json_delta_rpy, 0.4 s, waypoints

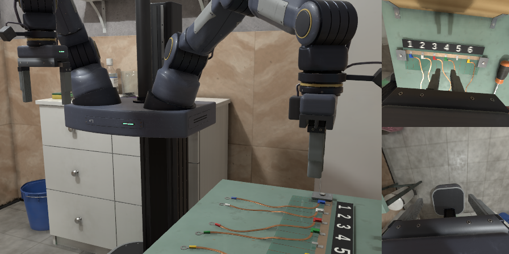R 445 13 201, 0 0 -100, 0 -100 0, 110. L 495 625 119, 0 -1 -100, 100 0 0, 24. Camera 1097 670 295, -90 -39 -19, -40 92 -1

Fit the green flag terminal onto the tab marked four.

{"done": true}
